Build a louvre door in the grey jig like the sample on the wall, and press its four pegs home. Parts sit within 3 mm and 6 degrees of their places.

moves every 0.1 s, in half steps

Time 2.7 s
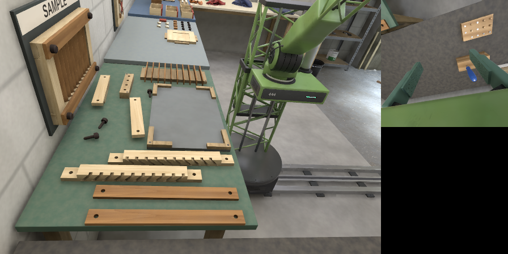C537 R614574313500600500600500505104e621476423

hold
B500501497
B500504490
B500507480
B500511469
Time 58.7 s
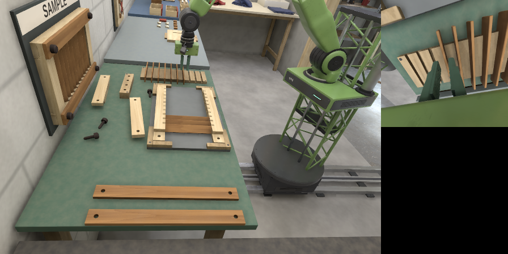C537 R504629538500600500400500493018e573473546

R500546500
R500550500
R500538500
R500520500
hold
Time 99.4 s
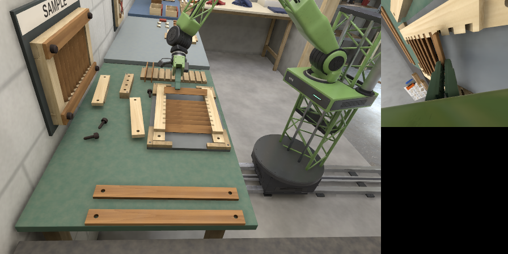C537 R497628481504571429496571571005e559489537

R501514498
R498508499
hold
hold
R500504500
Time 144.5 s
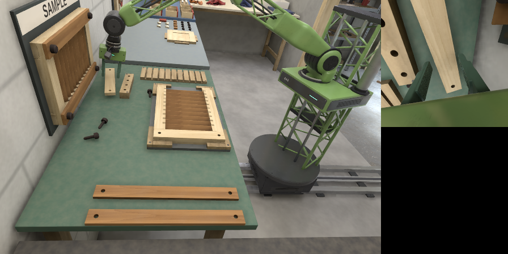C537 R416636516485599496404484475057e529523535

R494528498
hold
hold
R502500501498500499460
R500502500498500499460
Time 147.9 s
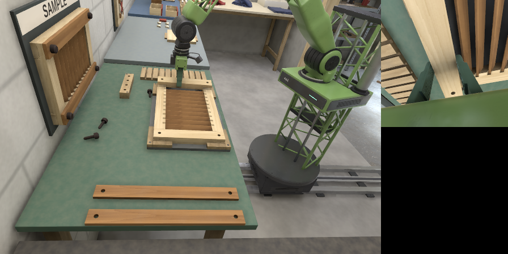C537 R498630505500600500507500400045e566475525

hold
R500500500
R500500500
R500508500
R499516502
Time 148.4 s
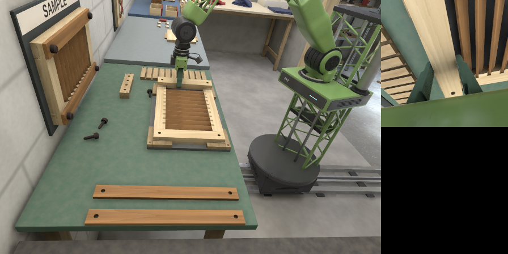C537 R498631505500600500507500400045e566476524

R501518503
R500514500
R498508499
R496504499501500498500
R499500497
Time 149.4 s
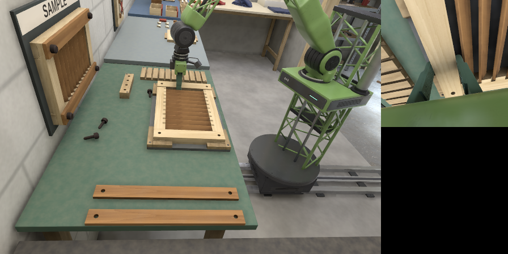C537 R498635504501600500507500400045e563479523

R501514503
hold
R501514503
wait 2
R501502503
R500488504
R500474504
R499470504
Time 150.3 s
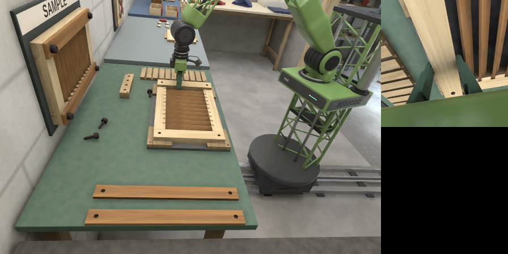C537 R498632505500600500507500400045e565477524

R499482502
hold
R500498500
R500498500
R500500500
R500508500
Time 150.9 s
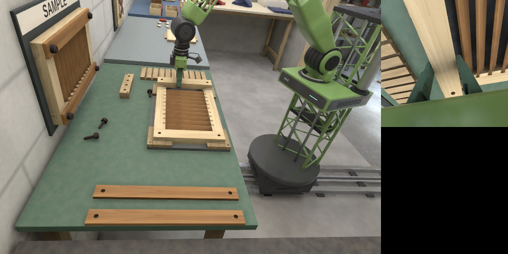C537 R498630505501600500507500400045e566476525

R502516501
R502518501
R500514500
R498508499
R496502499
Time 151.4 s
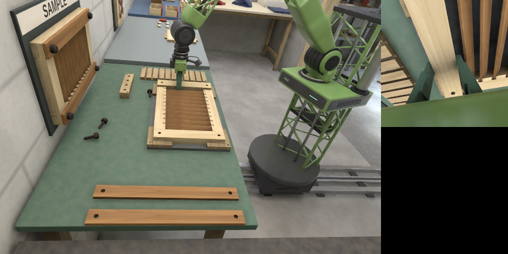C537 R498634505501600500507500400045e564478524

R497500497
R500502496
R500506496499500502500
R501510498
R500510500
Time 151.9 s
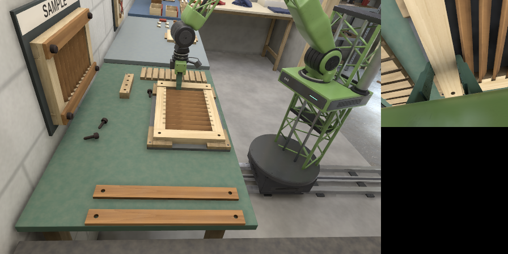C537 R498635504500600500507500400045e563478523

R499512502
R499512502
hold
R499502502
hold
hold
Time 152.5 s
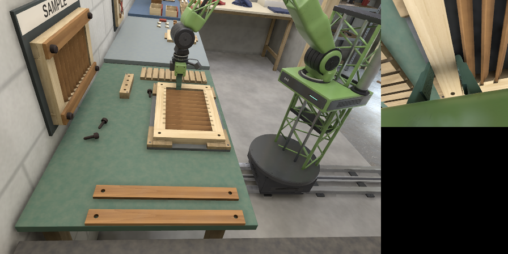C537 R498637504500600499507499400044e562480523

R499502502500500500510
R499502502500500500504
R499500502
R500494500
R500476500
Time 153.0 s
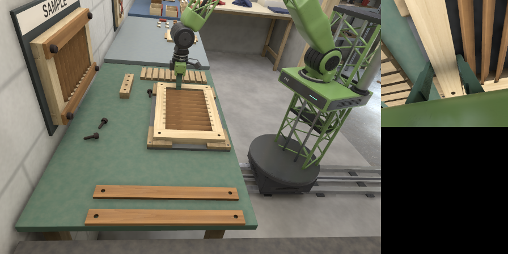C537 R498636504500600499507499400048e562479524

R500458496502500501503
R494444478
R486442454500502500500
R479456427500506500500
R473476410500508500500
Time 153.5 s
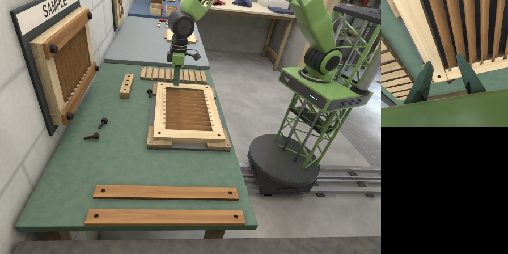C537 R494623493500600500504500400051e569475520

R469490398500506500500
R469488398500506500500
R469484398500508500500
R469488400498508499500
R469486400497506501500
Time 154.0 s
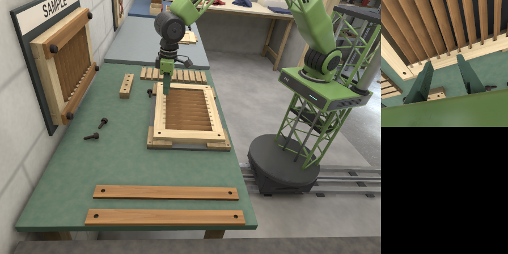C537 R485619465501600500497500400051e567482505

R469488400499506502500
R469488398500508500500
R469488400500508500500
R469486400499506502500
R471486398499506502500
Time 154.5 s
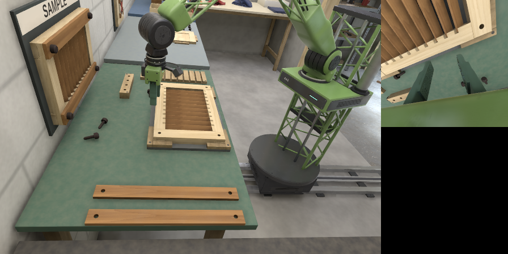C537 R477615437500600500491500400051e564494490

R469486398500506500500
R469488400500506500500
R471490405499508502500
R474490414497506501500
R480492432498504499500
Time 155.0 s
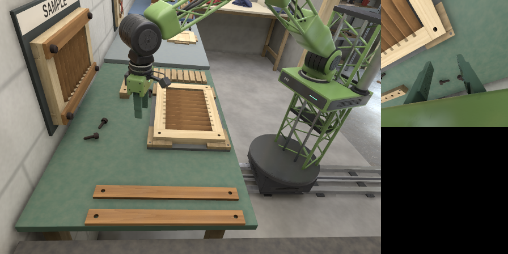C537 R469612412500600500485500401051e560510475

R485494451500504500500
R493496474
hold
R497500501
hold
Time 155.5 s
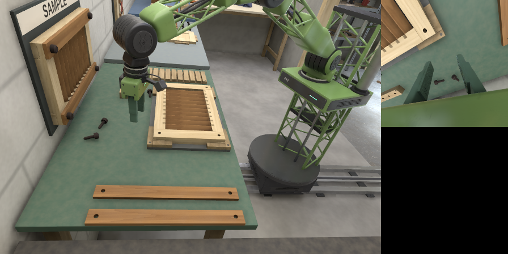C537 R468611407500600500483500401051e559516471

B500500501
B503499511
B509497528
B515495545
B518493555
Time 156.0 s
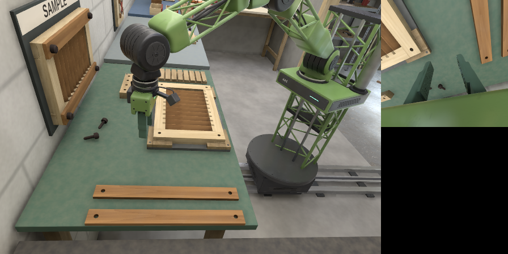C537 R479611385500600500493500400051e562516460

B518492557
B516493550
B511494535
B505497516
hold
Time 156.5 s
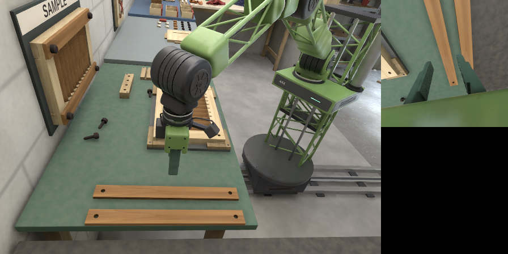C537 R498611358500600500506500400051e572516441

hold
hold
hold
hold
R500518500
R497538501
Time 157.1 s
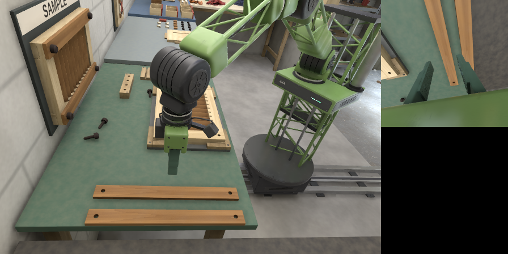C537 R498612359500600500506500400051e572517441

R497558501
R499566502
R500572500
R498574499
R497570501
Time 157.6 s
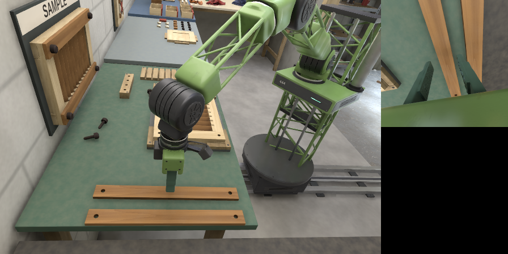C537 R497631359500600500506500400051e569525439

R497562501
R498546499
R500534500
R500516500
hold
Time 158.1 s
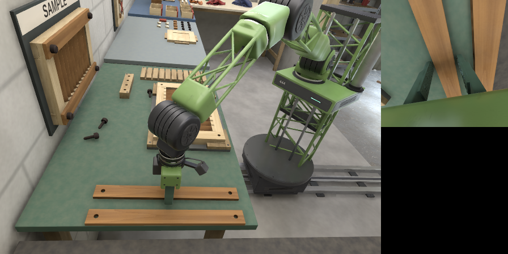C537 R497642359500600500506500400051e567530437

hold
R500498500500500500460
R500500500500500500460
R500500500500500500460
R500500500500500500460
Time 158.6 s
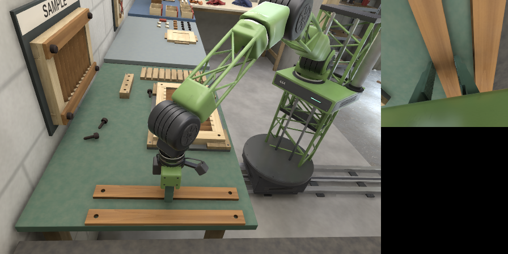C537 R497642359500600500506500400040e567530437

hold
hold
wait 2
R500476500
R499448502
R498420510500504500500
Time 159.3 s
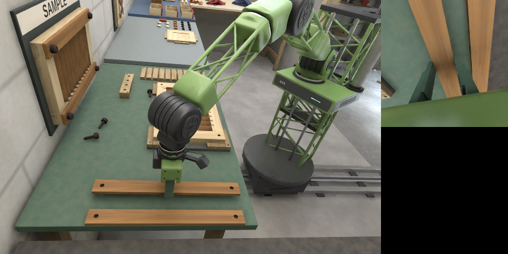C537 R497634359500600500506500400039e568527438

R498412523500512500500
R491426555500526500500
R487450587500538500500
R482478607501546498500
R484492612501550498500
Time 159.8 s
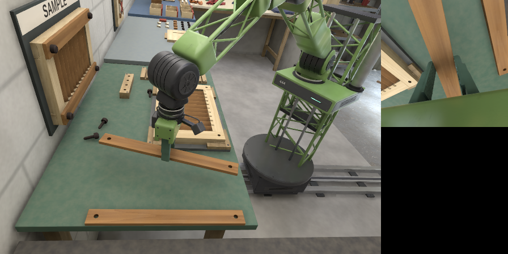C537 R494621380500600500474500403039e569509450

R481500613500552500500
R481498613500550500500
R481498613500550500500
R481500613502550501500
R483500614503550499500
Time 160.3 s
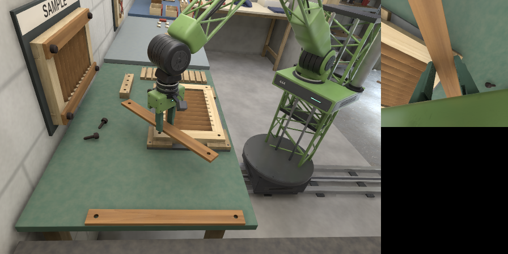C537 R489621410500600500432500427039e565495468

R483498614501550498500
R481498613500550500500
R482498611500550500500
R482500611500550500500
R482500611502550501500
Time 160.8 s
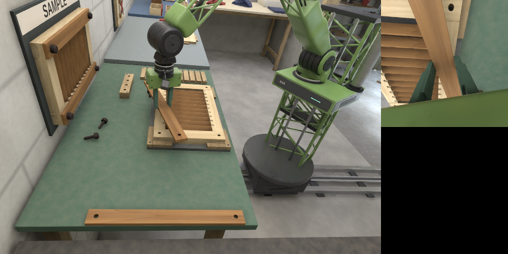C537 R484621441500600499406500467039e562486486

R484506607502548501500
R485514593501542498500
R491528561500528500500
R497540529502512501500
R499528508
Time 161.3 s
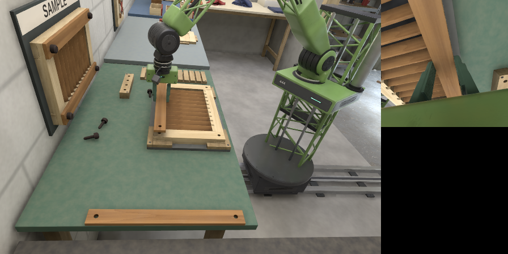C537 R482628458500600500400500493039e557484496

R499508502
hold
hold
hold
hold
R500510500498502499500
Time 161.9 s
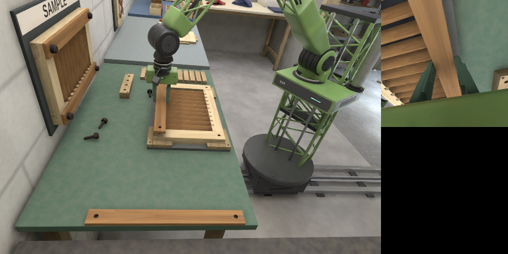C537 R482628458500600500400500493039e557485496

R499518502
R499520502
R500514500
hold
R500502500
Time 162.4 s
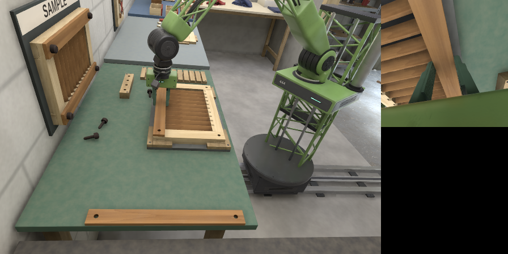C537 R482632459500600500400500494039e555487495

hold
hold
R500500500500500500510
R500500500500500500509
hold
hold
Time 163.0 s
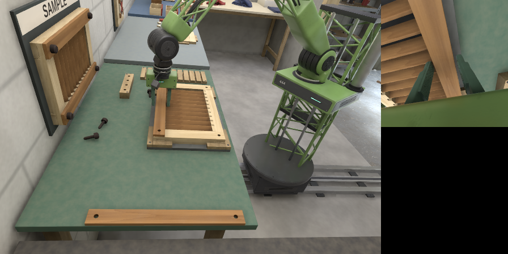C537 R482632459500600500400500494048e555487495

R501488498
R501466496500498500500
R502452477500492500503
R506456446500480500500
R511472416500468500500
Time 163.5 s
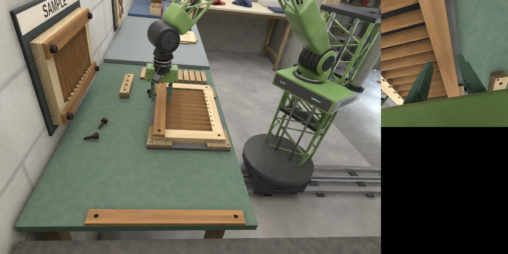C537 R482624453500600500401500486051e559484494

R516486399500462500500
R515496392500460500500
R515500390500458500500
R515500390500458500500
R515500390498458499500
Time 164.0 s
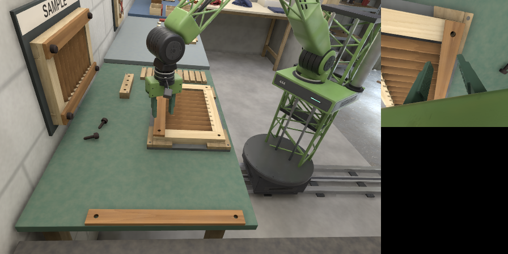C537 R486621424500600500413500451051e563490478

R517502391498458499500
R515502392499458502500
R515500390499458502500
R515500390500460500500
R515500390500460500500
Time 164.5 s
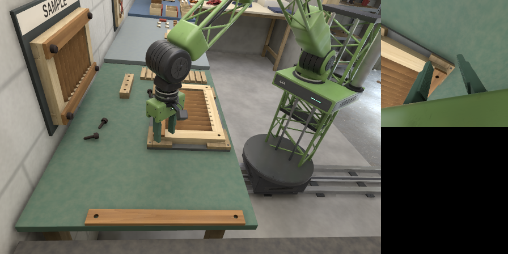C537 R490621394500600500439500421051e566501460

R515500390498458499500
R517500391498458499500
R515500392499458502500
R515502390499458502500
R515502390498460499500
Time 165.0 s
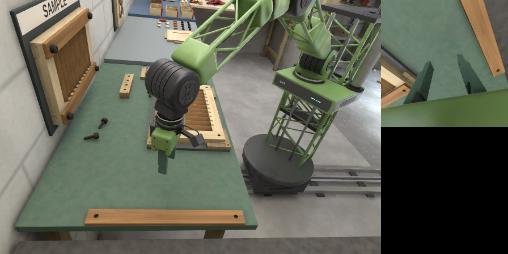C537 R495621364500600500475500403051e569518443

R514502394498460499500
R514502400500462500500
R512508421499470502500
R508524447499480502500
R503522475500490500500
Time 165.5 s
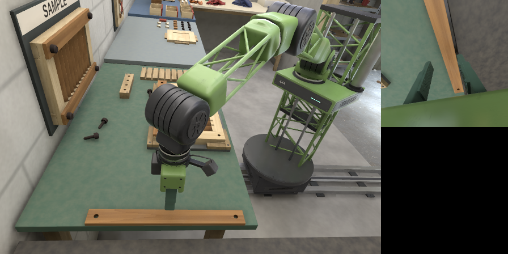C537 R498623341500600500505500400051e570540429

R500514489
hold
hold
hold
R499520502
